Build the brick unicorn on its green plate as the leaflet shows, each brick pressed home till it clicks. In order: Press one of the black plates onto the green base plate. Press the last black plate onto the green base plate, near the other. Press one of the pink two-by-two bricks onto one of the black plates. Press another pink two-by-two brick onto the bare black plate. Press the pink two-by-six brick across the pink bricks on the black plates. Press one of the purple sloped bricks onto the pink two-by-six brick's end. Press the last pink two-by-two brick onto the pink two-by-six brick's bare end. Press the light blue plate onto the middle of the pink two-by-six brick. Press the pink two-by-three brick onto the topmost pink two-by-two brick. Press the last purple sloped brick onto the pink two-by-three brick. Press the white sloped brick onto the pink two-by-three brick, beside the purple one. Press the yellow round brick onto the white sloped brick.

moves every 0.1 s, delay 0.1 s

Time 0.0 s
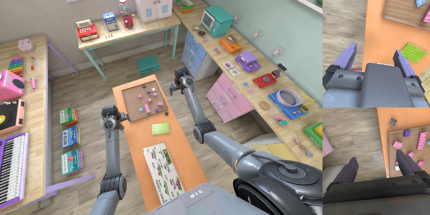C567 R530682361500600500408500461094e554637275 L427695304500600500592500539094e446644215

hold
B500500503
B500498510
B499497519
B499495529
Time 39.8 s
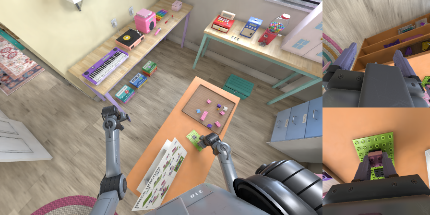C566 R587732274500600500423500436031e587641193 L435697306500600500592500539094e454646218

R500503500
R500503500
R500505500
R500509500
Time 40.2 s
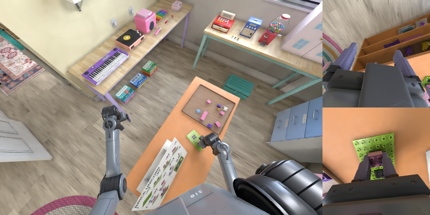C566 R587733274500600500423500436031e588642193 L435697306500600500592500539094e454646218

R500508500
hold
R500504500
R500502500
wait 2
R500500500
hold
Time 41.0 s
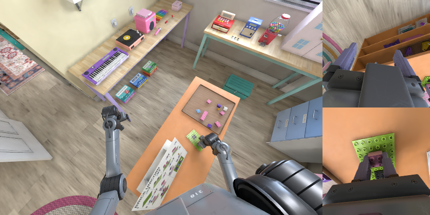C566 R587733274500600500423500436031e588642193 L435696306500600500592500539094e454646218

hold
hold
R500500500500500500514
hold
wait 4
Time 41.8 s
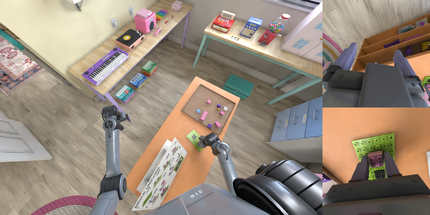C566 R587733274500600500423500436045e589642193 L435697306500600500592500539094e454646218

R500497500
R500489500
R502484504500499500500
R505484513499496499500
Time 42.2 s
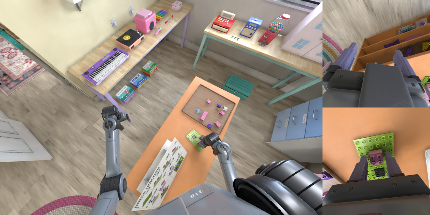C566 R587729274500600500423500436045e586642193 L435697306500600500592500539094e454646218

R509487525498492498500
R514490538498486498500
R517494545497480497500
R519496549496477495500
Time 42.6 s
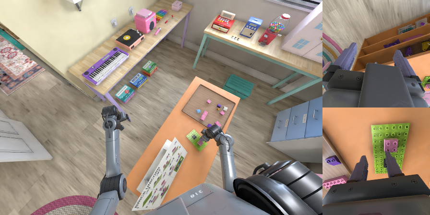C566 R592725289503600497438500421045e583649208 L435697306500600500592500539094e454646218

R520497550497475494500
R520498550498474494500
R520499550498474494500
R519499551498474494500
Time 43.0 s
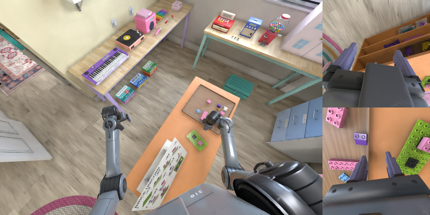C566 R601724312514599496473500404045e596650232 L435697306500600500592500539094e454646218

R519498551499474494500
R519498551500474495500
R519498551501475495500
R519498552501475494500
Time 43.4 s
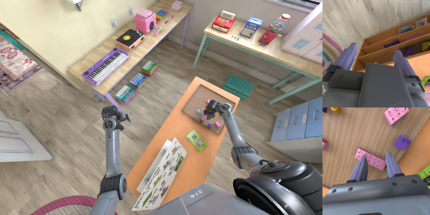C566 R610723335523597503513500401045e610642254 L435697306500600500592500539094e454646218

R518499552502474494500
R518499552503474495500
R518500550503475495500
R515501546503478495500
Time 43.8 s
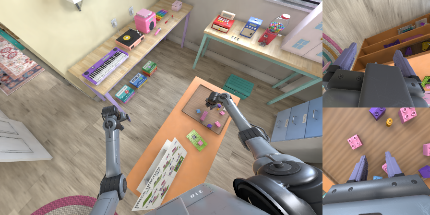C566 R618723358528595516550500413045e615631273 L435697306500600500592500539094e454646218

R511503538503482497500
R507506527503487498500
R504507516502493499500
R499505506501497500500
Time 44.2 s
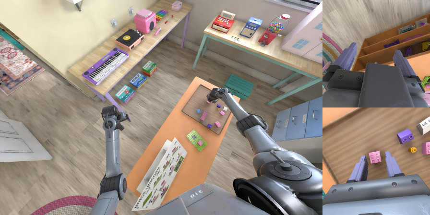C566 R623725370528593525566500425045e611626283 L435697306500600500592500539094e454646218

hold
hold
hold
hold
R500503501502501497500
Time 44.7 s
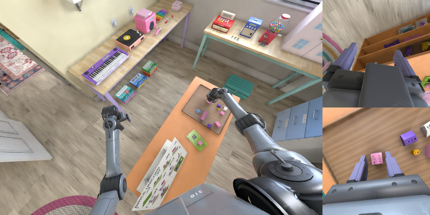C566 R623725371528593525567500426045e611626283 L435697306500600500592500539094e454646218

R500505501505501494500
R499508500506500494500
R500509500506500494500
R500513501504501496500
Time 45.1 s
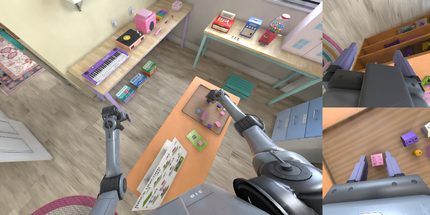C566 R623728371535588531567500425045e610628281 L435697306500600500592500539094e454646218

R499518500
R500515500
R500508500
R501503500
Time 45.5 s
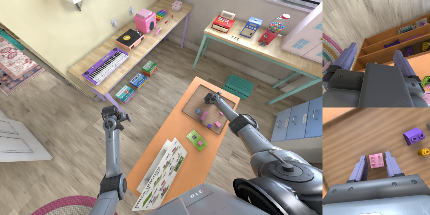C566 R623734371537587533566500425045e604629283 L435697306500600500592500539094e454646218

hold
hold
hold
R500500500500499500460
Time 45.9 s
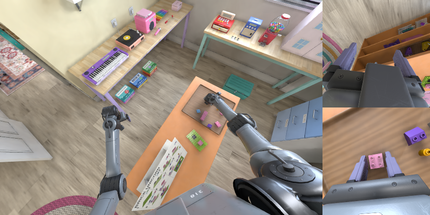C566 R623735371537587533566500425045e603630284 L435697306500600500592500539094e454646218

R500500500500499500460
R500500500500500500460
hold
R500500500500500500469
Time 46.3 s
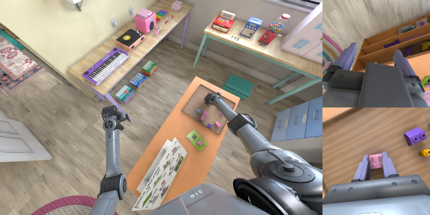C566 R623735371537587533566500425031e604630283 L435697306500600500592500539094e454646218

R500500500
R499496499
R498488496500498500500
R495483487500494500500
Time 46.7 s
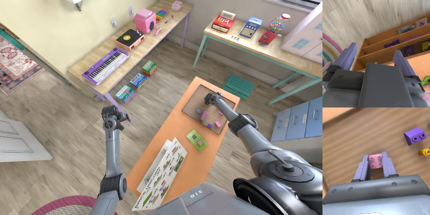C566 R622732370537587534567500426031e608630281 L435696306500600500592500539094e454646218

R489482475500489500500e542499464
R481486465500483500500
R475492458500478500500
R473496454500474500500
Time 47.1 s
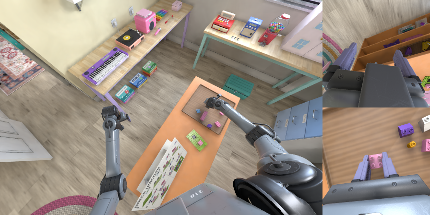C566 R614726356528586542583500444031e627626265 L435697306500600500592500539094e454646218

R472499453500473500500
R471501452499473501500
R471502451499473501500
R472502452500473500500
